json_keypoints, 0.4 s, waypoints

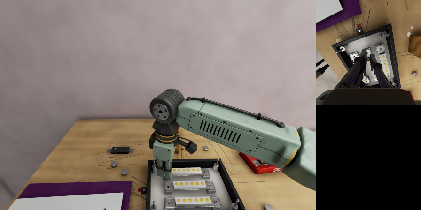R 561 -30 97, 1 0 -100, 95 -32 1, 8. Base. Camera 246 -2 514, 88 -1 -48, -1 -100 0
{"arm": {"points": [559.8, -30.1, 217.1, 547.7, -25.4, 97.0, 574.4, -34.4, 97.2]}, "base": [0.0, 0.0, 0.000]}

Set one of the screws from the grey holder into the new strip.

{"arm": {"points": [554.9, -35.2, 180.9, 542.9, -31.5, 60.9, 567.1, -39.7, 60.9]}, "base": [-0.3, 0.0, 0.000]}
